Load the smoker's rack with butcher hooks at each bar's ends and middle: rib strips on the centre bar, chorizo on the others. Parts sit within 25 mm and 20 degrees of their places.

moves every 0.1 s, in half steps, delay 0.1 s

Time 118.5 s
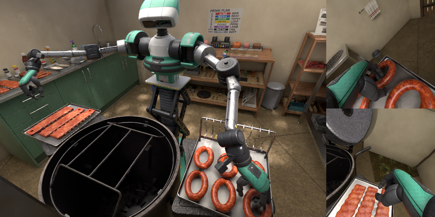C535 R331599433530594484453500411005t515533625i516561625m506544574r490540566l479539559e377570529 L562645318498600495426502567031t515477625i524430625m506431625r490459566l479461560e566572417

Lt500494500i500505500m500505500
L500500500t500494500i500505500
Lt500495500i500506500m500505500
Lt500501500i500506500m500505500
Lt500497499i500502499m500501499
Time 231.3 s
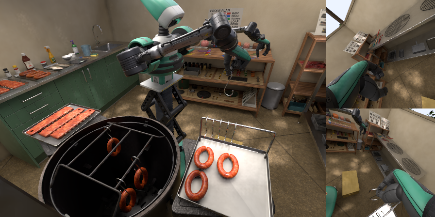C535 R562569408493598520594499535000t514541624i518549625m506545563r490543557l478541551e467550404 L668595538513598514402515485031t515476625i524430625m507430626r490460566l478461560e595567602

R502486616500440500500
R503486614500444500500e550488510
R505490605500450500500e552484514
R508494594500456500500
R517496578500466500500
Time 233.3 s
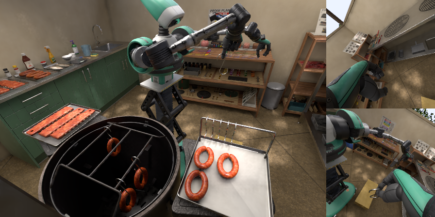C535 R570567452482598510548500588000t514541624i519549625m506545563r490543556l478542551e492548412 L668595535513598514402515487031t515476625i524430625m507430626r490460566l478461560e596567600

B485506441
B485506439
B487506446
B490505459
B495502478
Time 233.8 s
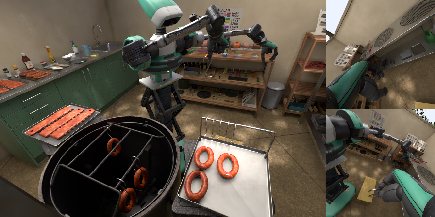C535 R551566447485598513565500576000t514541624i519549625m506545563r490543556l478542551e467548422 L663595509516598511401515506031t515476625i524430625m507430626r490460566l478461560e607567586

B498500490
B500500490
B500500482
B501499473
B501499464
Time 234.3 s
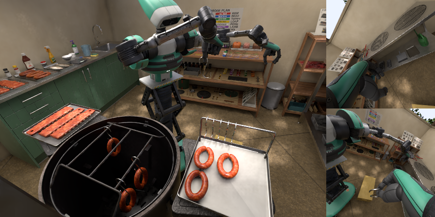C535 R545567444485598514570500572000t514541624i519549625m506545563r490543556l478542551e460548425 L662595498517598510402515513031t515476625i524430625m507430626r490460566l478461560e610567580

B501499455
B500499448
B501499441
B501499434
B501499428
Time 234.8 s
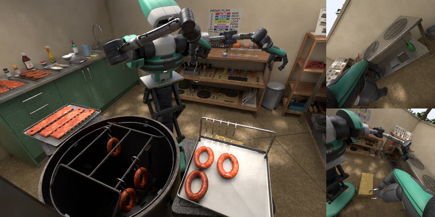C535 R530567436488598517581500559000t514541624i519549625m506545563r490543556l478542551e442548431 L654595470518598507406515529031t515476625i524430625m507430626r490460566l478461560e617567558

B501499423
B502499419
B502499417
B501498416
B501498414
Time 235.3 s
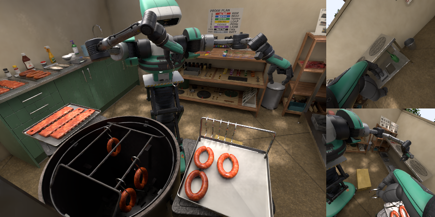C535 R502567428493598519594500534000t514541624i519549625m506545563r490543556l478542551e417548448 L631595426519598502417515554031t515476625i524430625m507430626r490460566l478461560e620567522

B501498414
B501499416
B501499419
B502499422
B502499426
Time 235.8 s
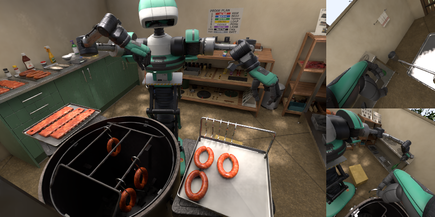C535 R470567429500598521600500504000t514541624i519549625m506545563r490543556l478542551e396548474 L593595388519598496438515577031t515476625i524430625m507430626r490460566l478461560e611567483

B501499431
B501499437
B501499444
B501499451
B500499459
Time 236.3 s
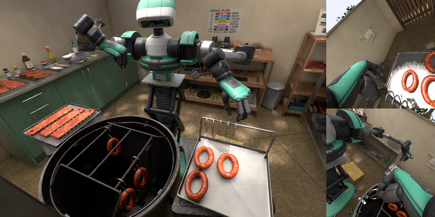C535 R447567436505598520598500480000t514541624i519549625m506545563r490543556l478542551e385548498 L555595367518598491458515590031t515476625i524430625m507430626r490460566l478461560e596567454

B501499468
B500500477
B500500486
hold
hold
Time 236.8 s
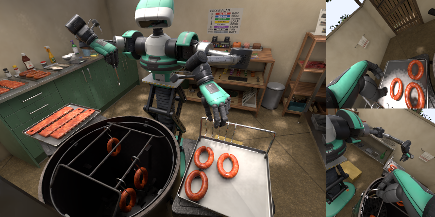C535 R437567441507598519595500470000t514541624i519549625m506545563r490543556l478542551e382548510 L538595361517598490468515594031t515476625i524430625m507430626r490460566l478461560e588567444

hold
hold
L502506499500496500500
L506516499503490501500
L514534496505482504500
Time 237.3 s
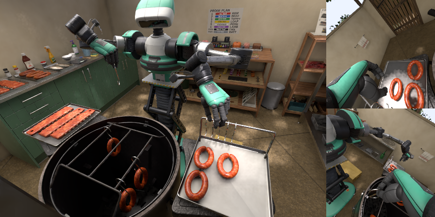C535 R437567441507598519595500470000t514541624i519549625m506545563r490543556l478542551e382548510 L538596361516598490467515593031t515476625i524430625m507430626r490460566l478461560e587567443

L519550493506474506500
L526568489508464507500
L531578489510458506500
L533584490511454507500
L531584489509456508500
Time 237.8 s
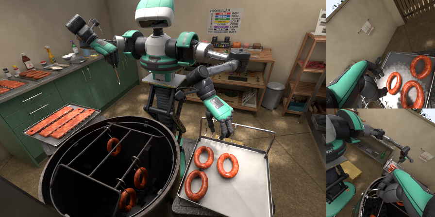C535 R437567441506598519595500470000t514541624i519549625m506545563r490543556l478542551e382548510 L543610360513599500443507582031t515476625i524430625m507430626r490460566l478461560e584570441

L529574490508460507500
L524558493507468505500
L517538497505478504500
L511524498503488501500
L504510500500494500500
